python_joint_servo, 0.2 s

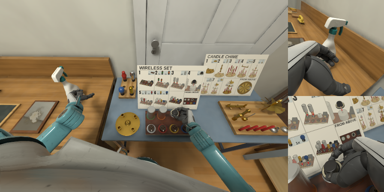R joints 6 28 -40 111 -13 -41 106, 450 -90 72, 35 68 -64, 88 -47 -2, 13, tips 14 26 124, 28 63 125, 6 45 63. L joints -31 32 9 136 -27 -67 138, 369 440 181, 85 0 -52, 1 -100 1, 60, tips 15 -9 124, 21 -85 126, 4 -84 126. Torso joints 358. Base. Camera 122 21 626, 58 17 -80, 28 -96 0
right.servo_j([0.098, 0.497, -0.693, 1.933, -0.223, -0.724, 1.851])
right.gripper.move(0.013)
right.move_thumb(0.014, 0.026, 0.124)
right.move_index(0.028, 0.063, 0.125)
right.move_middle(0.006, 0.045, 0.063)
left.servo_j([-0.540, 0.563, 0.151, 2.382, -0.468, -1.161, 2.412])
left.gripper.move(0.060)
left.move_thumb(0.015, -0.009, 0.124)
left.move_index(0.021, -0.085, 0.126)
left.move_middle(0.004, -0.084, 0.126)
torso.move(0.358)
base.move(0.000, 0.000, 0.000)

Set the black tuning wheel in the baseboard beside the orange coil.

right.servo_j([0.094, 0.494, -0.690, 1.931, -0.235, -0.716, 1.852])
right.gripper.move(0.000)
right.move_thumb(0.022, 0.058, 0.111)
right.move_index(0.020, 0.038, 0.113)
left.servo_j([-0.540, 0.562, 0.150, 2.383, -0.470, -1.162, 2.412])
left.move_index(0.021, -0.084, 0.126)
